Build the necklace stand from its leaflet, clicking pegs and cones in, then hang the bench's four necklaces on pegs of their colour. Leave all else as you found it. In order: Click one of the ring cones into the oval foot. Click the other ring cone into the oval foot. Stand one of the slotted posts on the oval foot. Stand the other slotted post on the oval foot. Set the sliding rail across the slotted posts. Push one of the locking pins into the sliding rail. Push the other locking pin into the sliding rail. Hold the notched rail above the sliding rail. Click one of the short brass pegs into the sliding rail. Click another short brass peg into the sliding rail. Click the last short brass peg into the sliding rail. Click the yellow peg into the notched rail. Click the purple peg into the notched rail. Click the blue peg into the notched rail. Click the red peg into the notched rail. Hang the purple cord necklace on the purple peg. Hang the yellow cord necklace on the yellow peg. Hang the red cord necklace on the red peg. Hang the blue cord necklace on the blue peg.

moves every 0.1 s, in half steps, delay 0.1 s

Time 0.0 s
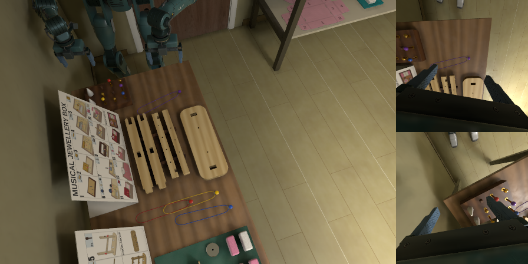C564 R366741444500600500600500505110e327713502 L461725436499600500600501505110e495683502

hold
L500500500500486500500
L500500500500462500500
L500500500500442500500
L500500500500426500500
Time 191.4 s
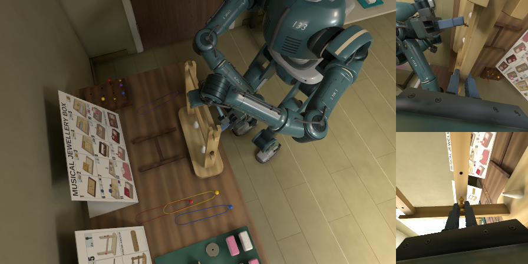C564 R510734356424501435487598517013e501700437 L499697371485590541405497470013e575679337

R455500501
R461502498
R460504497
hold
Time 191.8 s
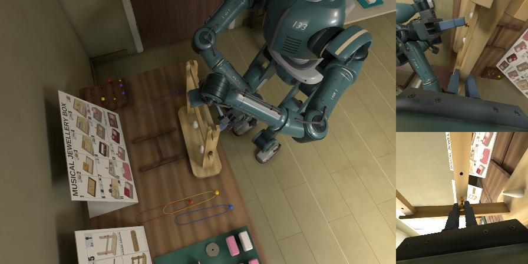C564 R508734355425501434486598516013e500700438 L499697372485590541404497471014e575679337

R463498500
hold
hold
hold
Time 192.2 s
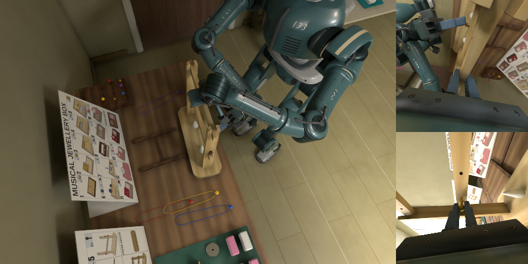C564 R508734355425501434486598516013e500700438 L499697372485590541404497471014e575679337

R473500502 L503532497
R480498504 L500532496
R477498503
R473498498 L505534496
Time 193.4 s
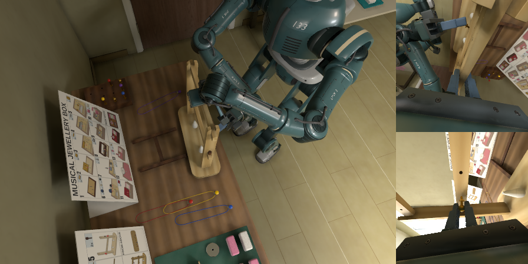C564 R507734355425500433486598516013e499700438 L499697372484590541404496472014e574680337

hold
hold
hold
R472498505 L502532495
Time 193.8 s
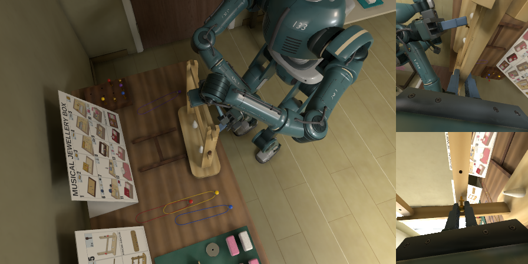C564 R507734355426501433487598516013e499700438 L499697372485590541404496472014e574680337

R485500506 L500532494
R489500504
R489500504500506500513 L502532493
R488500503
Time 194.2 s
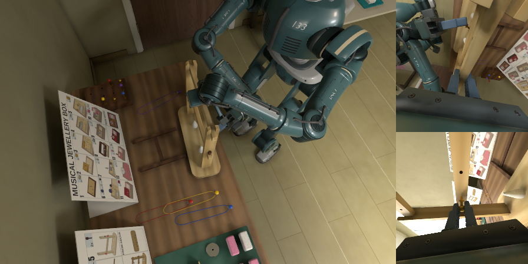C564 R507734356423500436487598516016e500700438 L499697372486590541404498471014e574679337

hold
hold
hold
hold
L501532497
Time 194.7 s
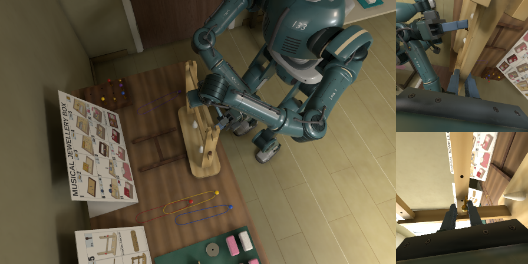C564 R506734356423500436487598517026e500700438 L499697371485590541404498471014e574679337

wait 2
R499502498500500500497
hold
R499502498500500500497
hold
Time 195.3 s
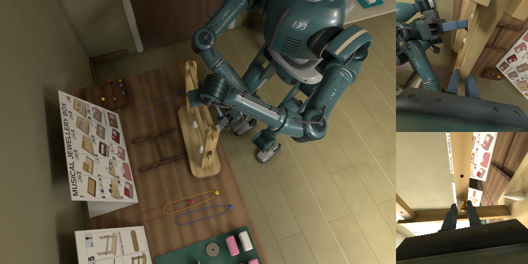C564 R506734356423500437487598516020e500700438 L499697371485590541404498471014e574679337

R497502499500500500497
hold
R497502497500500500497
R499502496
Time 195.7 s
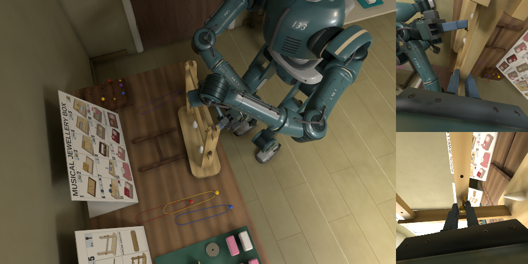C564 R506734356423500437486598516014e500700438 L499697371485590541404498470014e574679337

R499502498502500499497
hold
R497502499500500500500
hold
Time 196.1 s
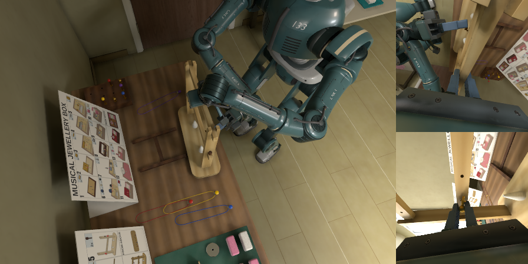C564 R506734356423500436487598517014e500700438 L499697371485590541404498470014e574679337

hold
R509502501500500500493e506498493
R519502503500500500493e509498490
R521502505500500500493
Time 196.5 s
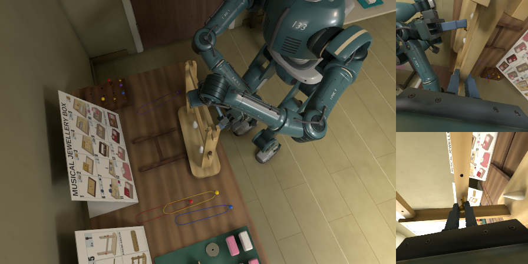C564 R508734356423500436486598516013e501700437 L499697371485590541405498470014e574680337

R519502503
R511502500
hold
hold
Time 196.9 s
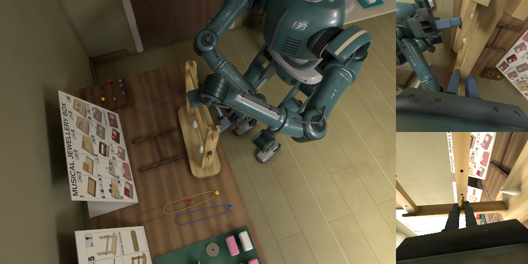C564 R511734357423500437486598516013e502701436 L499697371485590541405498470014e574680337

R503520518514494492500
R508542542529490486500
R506556564539486480500
R505562578547482477500e444480554
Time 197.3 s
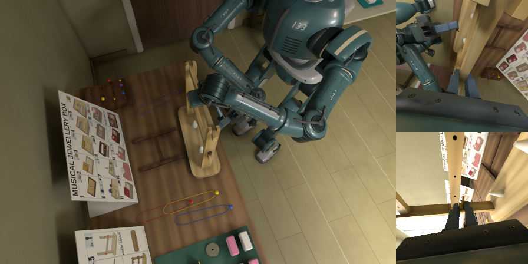C564 R512740363427514434491595529013e498700439 L499697371485590541405498470014e574680337

R501560590551480476500
R493554597549482476500
R484546601546484475500
R476540602543484479500e447456588
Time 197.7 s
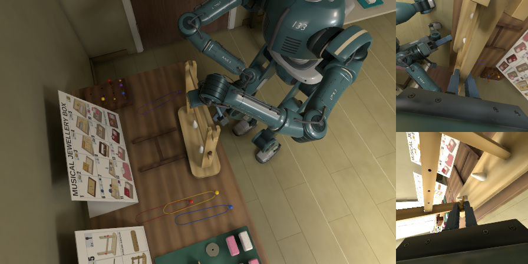C564 R512751384442549436500580561013e486696453 L499697371485590541405498470014e574680337

R469532601541484479500
R462526599539486480500
R452520596538486481500
R444516593538486483500e482434606 Le500512500
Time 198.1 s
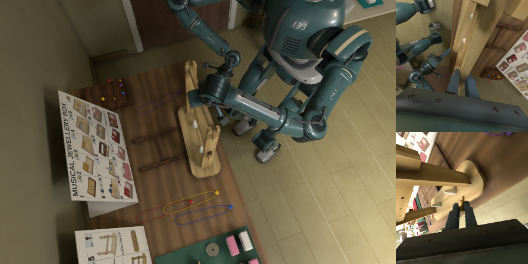C564 R504758406458575449502558582013e475686474 L499697371485590541405498470014e574680337

R438510589536488483500e491444609
R433506580532488483500e501476618
R424506573530488484500e509486608
R416506565528490485500e513492587 Le502508495
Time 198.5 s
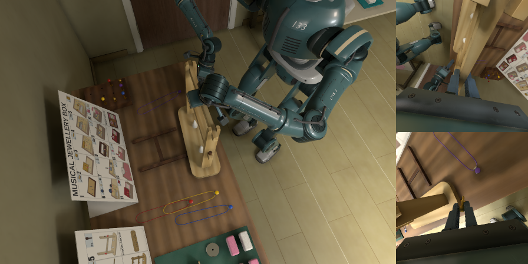C564 R490759425472590466499535594013e473676499 L499697371485590541405497470014e574680337

R412508554527490487500e512498562
R406510546523490489500e509496533
R403512536522490489500
R401516526522490491500
